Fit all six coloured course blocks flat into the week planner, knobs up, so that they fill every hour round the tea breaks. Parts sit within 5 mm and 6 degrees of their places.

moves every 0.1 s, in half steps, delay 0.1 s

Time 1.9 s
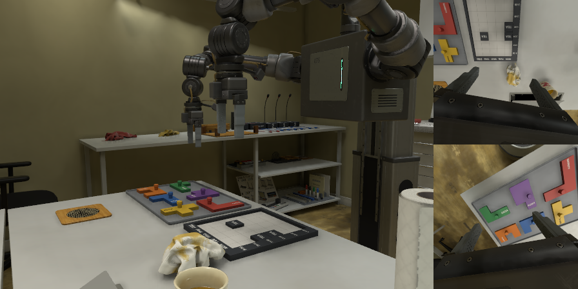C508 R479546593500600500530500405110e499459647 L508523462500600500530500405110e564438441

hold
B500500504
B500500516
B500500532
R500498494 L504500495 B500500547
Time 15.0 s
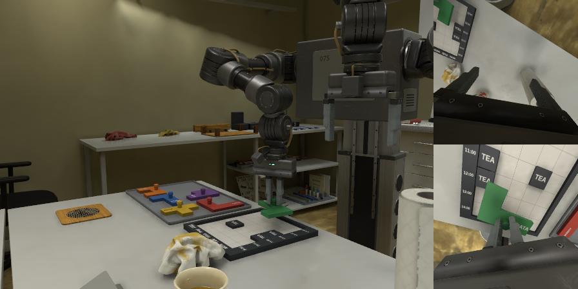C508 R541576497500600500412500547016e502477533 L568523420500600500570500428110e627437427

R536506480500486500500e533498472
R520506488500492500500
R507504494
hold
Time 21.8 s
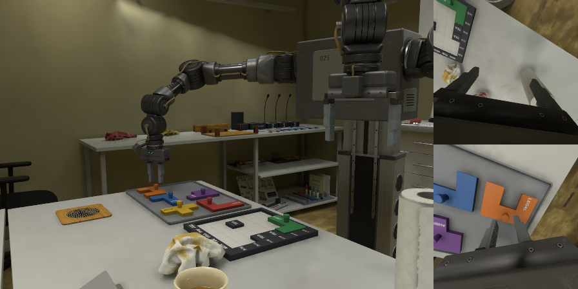C508 R441581590500600500412500547034e476478626 L568523420500600500570500428110e627437427

R501524496
R499526497
R500524500
R500516500
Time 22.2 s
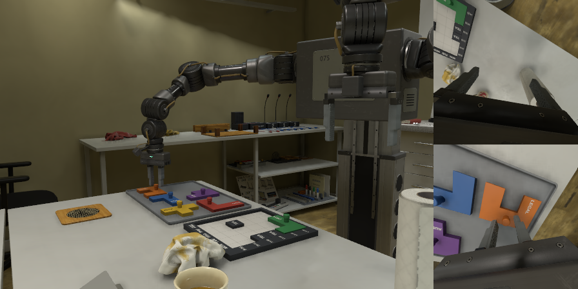C508 R441586589500600501412500547034e476481624 L567523420500600500570500428110e627437427

R500508500
hold
hold
R500500500500500500466
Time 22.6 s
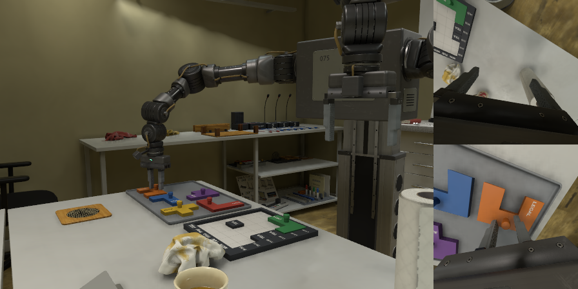C508 R441588589500600500412500547034e476481624 L568523420500600500570500428110e627437427

hold
hold
hold
hold
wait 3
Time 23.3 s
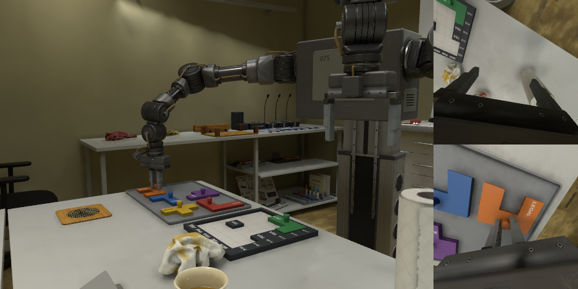C508 R441588589500600500412500547017e476481624 L568523420500600500570500428110e627437427

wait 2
R500494500
R500484500
R501466498
R503450497500498500500
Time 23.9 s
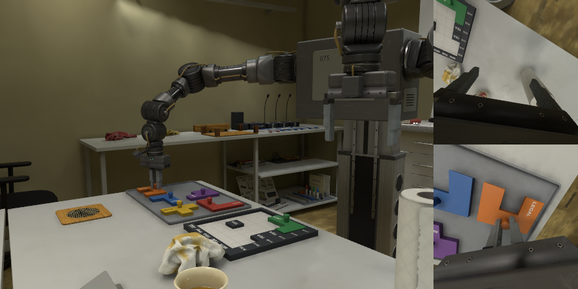C508 R441586589500600500412500547016e476480625 L567523420500600500570500428110e627437427

R513440488500492500500
R526442478500486500500
R546460460500476500500
R563480443500466500500
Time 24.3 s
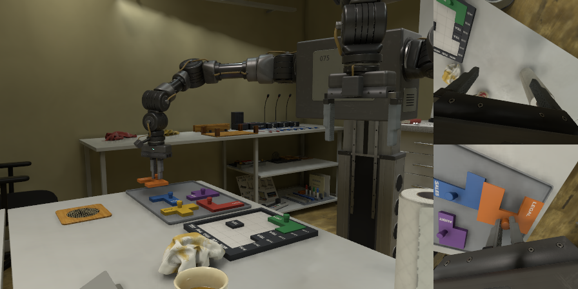C508 R445575586500600500409500541016e477474628 L568523420500600500570500428110e627437427

R575494431500460500500
R581496426501456498500
R583500425501456498500
R583500425501456498500
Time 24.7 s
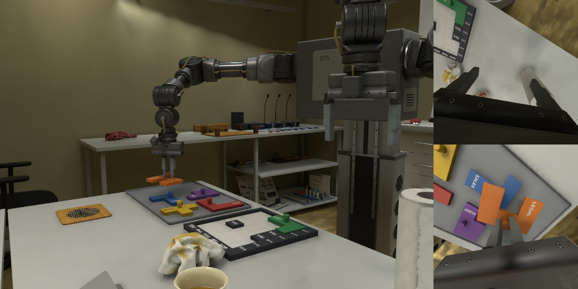C508 R460573572500600500401500513016e475474621 L567523420500600500570500428110e627437427

R582500427498456499500
R582498427498456499500e492496432 Le500502500
R582500427498456499500e494494422
R583498425500456500500
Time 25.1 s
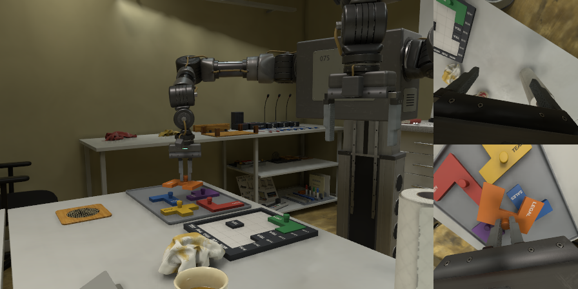C508 R474573559500600500401500486016e474474612 L567523420500600500570500428110e627437427

R583500425501456498500
R581500425501456498500
R581502425500456500500
R585502426500454500500
